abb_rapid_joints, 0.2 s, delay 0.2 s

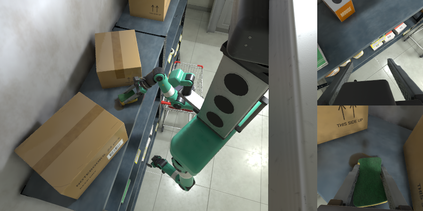R joints -29 78 76 -153 104 -14, 474 183 1646, 37 71 -60, 88 -47 0, 47. L joints 0 -20 84 0 -35 0, 238 200 984, 48 0 -88, 0 -100 0, 80. Torso joints 632. Base. Camera -89 506 2661, 34 -36 -87, -70 -72 3
T_ROB_R: MoveAbsJ [-28.8,77.8,75.9,-153.1,104.1,-14.3], vmax, fine, tool0;
T_ROB_R: g_MoveTo 47.3;
T_ROB_L: MoveAbsJ [0.0,-20.3,83.7,0.0,-34.7,0.0], vmax, fine, tool0;
T_ROB_L: g_MoveTo 80.0;
Set_torso [632.2];
Set_base [0.0,0.0,0.0];

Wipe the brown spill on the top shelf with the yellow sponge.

T_ROB_R: MoveAbsJ [-31.9,83.6,57.9,-156.4,92.8,-18.0], vmax, fine, tool0;
T_ROB_R: g_MoveTo 45.0;
T_ROB_L: MoveAbsJ [0.0,-20.4,83.8,0.0,-34.8,0.0], vmax, fine, tool0;
Set_base [0.1,-0.2,0.0];
